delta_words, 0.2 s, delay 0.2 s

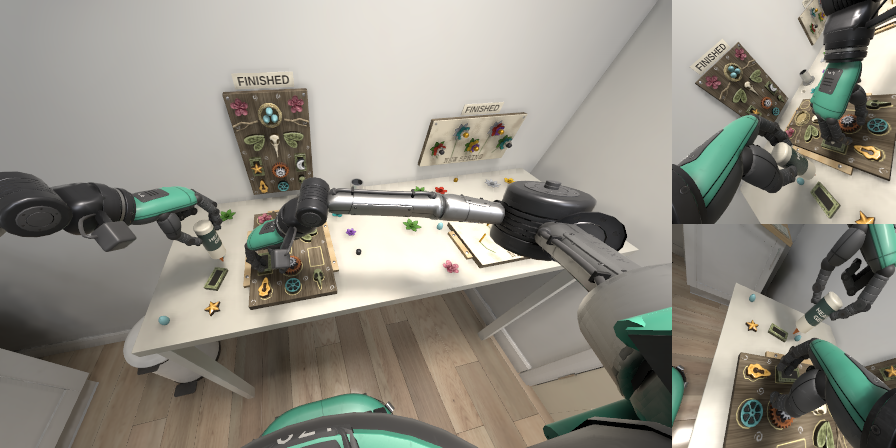R -138 430 281, 0 100 -2, -97 0 23, 33, tips 15 23 125, 23 70 126, 7 71 125, -10 40 66, -21 40 59. L -260 339 302, 9 98 16, -47 19 -87, 28, tips 15 -25 124, 24 -68 125, 6 -68 125, -10 -43 56, -22 -42 51. Base. Head -12 42. Camera 499, 1 72 69, 100 -1 0

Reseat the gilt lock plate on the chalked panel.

R left 14 down 15 near 30 ccw 16t500500500i500500500m500500499r500499499l500500500 L right 0 close 15t501491498i499503500m500504499r500500500l501501501 B500500500 E500499
